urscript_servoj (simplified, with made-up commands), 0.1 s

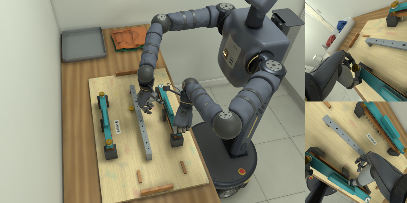R joints 91 2 -100 70 96 -83 62, 494 69 128, -62 -7 -78, 78 7 -63, 44, tips 15 11 126, 19 86 128, 6 53 111, -12 55 113, -26 63 107. L joints 93 40 -113 128 59 -106 150, 422 214 104, 1 2 -100, -51 -86 -3, 10, tips 18 -29 106, 18 -64 107, 7 -45 63, -10 -43 56, -22 -42 51. Torso joints 688. Base. Camera 721 911 1143, -16 -65 -75, -97 23 1
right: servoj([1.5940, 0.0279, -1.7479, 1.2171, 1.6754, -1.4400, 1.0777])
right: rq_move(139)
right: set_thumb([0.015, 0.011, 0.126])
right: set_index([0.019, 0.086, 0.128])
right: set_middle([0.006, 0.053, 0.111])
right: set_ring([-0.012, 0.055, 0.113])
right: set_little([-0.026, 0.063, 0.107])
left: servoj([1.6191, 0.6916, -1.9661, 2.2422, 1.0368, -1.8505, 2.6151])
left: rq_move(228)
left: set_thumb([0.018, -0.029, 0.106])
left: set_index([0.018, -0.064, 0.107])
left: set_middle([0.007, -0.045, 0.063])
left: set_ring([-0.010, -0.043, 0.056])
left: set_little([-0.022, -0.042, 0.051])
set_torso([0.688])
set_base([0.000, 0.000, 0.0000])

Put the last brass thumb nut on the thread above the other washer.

right: servoj([1.5939, 0.0272, -1.7479, 1.2162, 1.6755, -1.4401, 1.0775])
right: rq_move(71)
right: set_thumb([0.015, -0.013, 0.123])
right: set_index([0.016, 0.105, 0.124])
right: set_middle([0.006, 0.044, 0.078])
right: set_ring([-0.010, 0.040, 0.070])
right: set_little([-0.021, 0.039, 0.066])
left: servoj([1.6187, 0.6921, -1.9668, 2.2419, 1.0360, -1.8499, 2.6146])
left: rq_move(255)
left: set_thumb([0.017, -0.034, 0.104])
left: set_index([0.019, -0.057, 0.105])
left: set_middle([0.007, -0.044, 0.063])
left: set_little([-0.021, -0.041, 0.052])
set_base([0.000, 0.000, 0.0001])
